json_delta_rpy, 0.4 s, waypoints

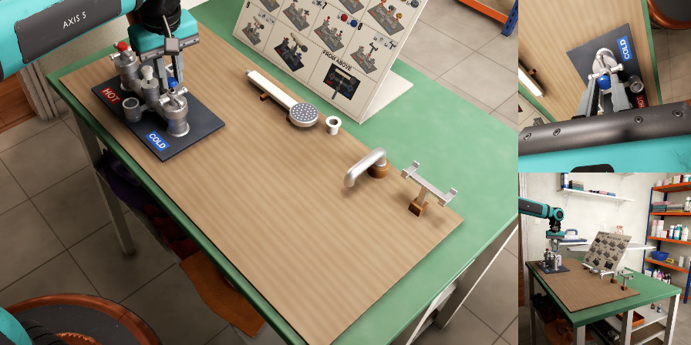R 526 180 154, 0 0 -100, -99 11 0, 20. Camera 198 -506 790, 39 49 -78, 79 -61 1

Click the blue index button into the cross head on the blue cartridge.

{"arm": {"position": {"x": -1.8, "y": -1.8, "z": -6.6}, "rotation": {"roll": -0.1, "pitch": 0.0, "yaw": 0.0}, "grip": 0.09}}
